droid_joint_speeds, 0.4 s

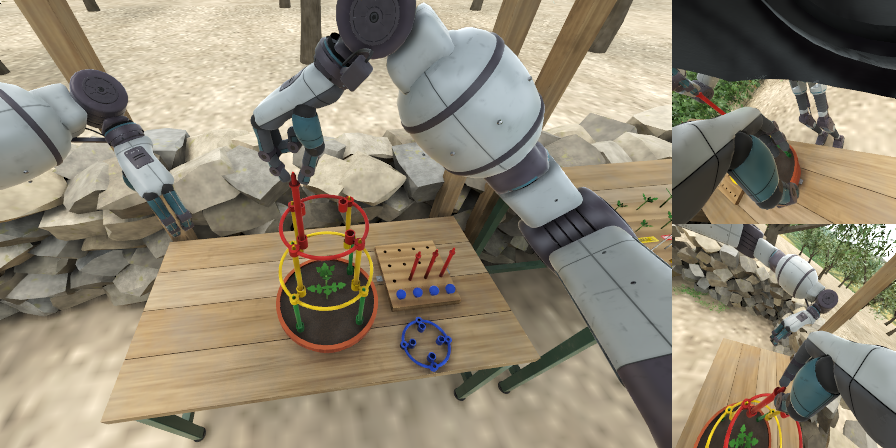R joints 78 21 -47 117 80 -93 5, 514 95 639, 0 0 -100, 20 98 0, 3, tips 21 41 153, 24 74 154, 8 55 79. L joints 91 69 -80 96 124 -96 -97, 546 393 483, -2 -1 -100, 60 80 -2, 56, tips 22 -19 153, 33 -96 154, 9 -96 154. Torso joints 548. Head 3 46. Camera 136 4 909, 70 4 -72, 5 -100 0

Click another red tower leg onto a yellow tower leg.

[0.04, -0.01, 0.02, -0.02, 0.03, -0.02, 0.01, 0.95, 0.000, -0.002, 0.002, -0.002, 0.006, 0.002, 0.000, -0.004, 0.027, 0.00, 0.00, 0.00, 0.00, 0.00, 0.00, 0.00, 0.53, 0.000, 0.000, 0.000, 0.000, 0.000, 0.000, 0.000, 0.000, 0.000, 0.000, 0.00, 0.00]
